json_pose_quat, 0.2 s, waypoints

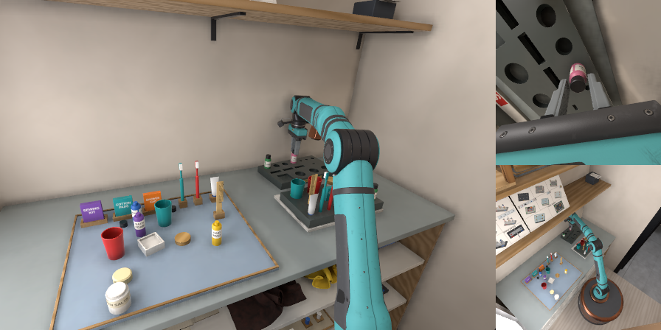R 883 -334 94, 0 0 -100, 98 -19 0, 31. Camera -88 405 557, 81 -41 -42, -43 -90 5
{"arm": {"position": [0.883, -0.334, 0.094], "rotation": [0.000, -0.770, -0.638, 0.000], "gripper": 0.031}}

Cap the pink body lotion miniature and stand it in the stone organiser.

{"arm": {"position": [0.882, -0.334, 0.094], "rotation": [0.001, -0.770, -0.638, -0.002], "gripper": 0.037}}
